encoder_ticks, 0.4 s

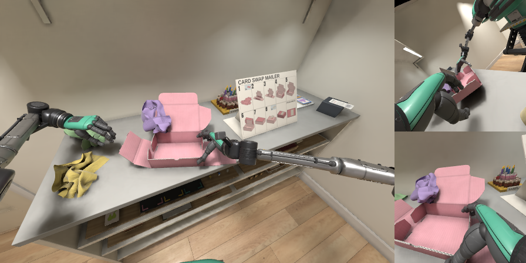R joints 72 58 -91 115 16 -29 117, 526 -60 64, 16 69 -70, 99 -12 10, 96, tips 15 -20 119, 21 111 121, 9 117 118, -14 118 117, -28 107 100. L joints 72 35 -32 27 108 -111 -103, 554 309 110, -5 -50 -87, 10 86 -50, 47, tips 15 -16 124, 24 -77 125, 6 -77 125, -10 -40 66, -21 -39 59. Torso joints 230. Base. Head -6 33. Camera 149 -9 489, 75 -8 -66, -10 -99 1
2872,2708,1018,3362,2226,1713,3375,96,15,-20,119,21,111,121,9,117,118,-14,118,117,-28,107,100,2866,2442,1682,2356,3276,782,882,47,15,-16,124,24,-77,125,6,-77,125,-10,-40,66,-21,-39,59,230,0,0,2048,1982,2425

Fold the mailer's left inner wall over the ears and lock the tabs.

2877,2703,1010,3352,2247,1719,3370,96,15,-18,119,21,110,121,4,116,119,-12,109,121,-28,106,101,2850,2427,1687,2349,3279,793,870,46,15,-16,125,24,-78,125,6,-77,125,-10,-40,65,-21,-39,59,230,0,0,2048,1983,2425
